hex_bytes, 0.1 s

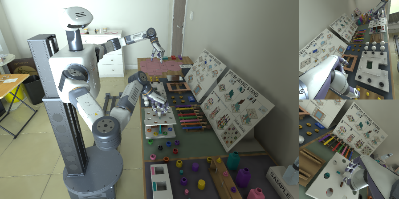R 49 558 829, 2 100 0, 100 -2 6, 17, tips 15 30 124, 24 62 126, 6 63 125, -10 42 56, -22 42 51. L 53 481 1435, -14 98 -15, -72 0 70, 62, tips 15 5 125, 15 -100 125, 6 -44 75, -10 -40 66, -22 -39 59. Base. Camera 680, 0 51 86, 100 1 0

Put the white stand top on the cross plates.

7FA7FF804800800800C968067E28028038228008008228018008008008008008008008008008008008008418017DB7FD800839800800800800800800800800800800800800800
